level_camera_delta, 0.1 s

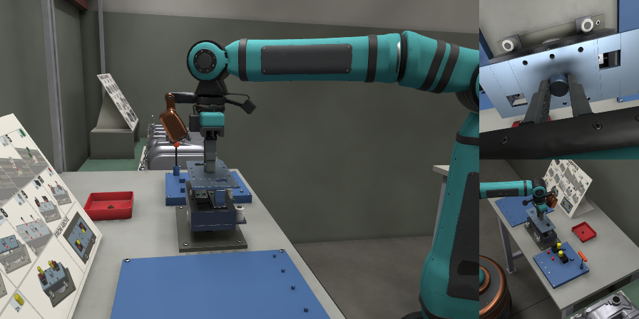R -60 210 818, 0 100 -1, 19 -1 -98, 25. Camera 1241, 1 23 97, 100 -3 0

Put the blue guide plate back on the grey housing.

R496501508501500500475
